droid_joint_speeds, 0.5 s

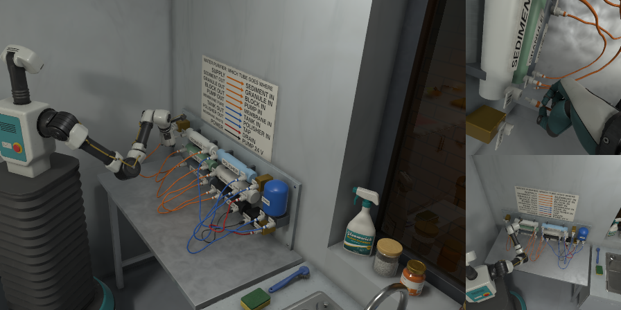R joints 28 35 103 41 -99 154, 565 -381 1053, 80 42 -43, -27 -39 -88, 0, tips 17 36 107, 19 53 109, 7 45 62, -11 43 56, -22 42 51. Torso joints 397. Base. Camera -1246 -1379 1970, 85 30 -44, 35 -93 5

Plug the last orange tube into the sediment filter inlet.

[0.07, -0.01, -0.11, -0.01, 0.01, -0.07, 1.00, 0.000, 0.000, 0.000, 0.000, 0.000, 0.000, 0.000, 0.000, 0.000, 0.000, 0.000, 0.000, 0.000, 0.000, 0.000, 0.000, 0.000, 0.000, 0.000]
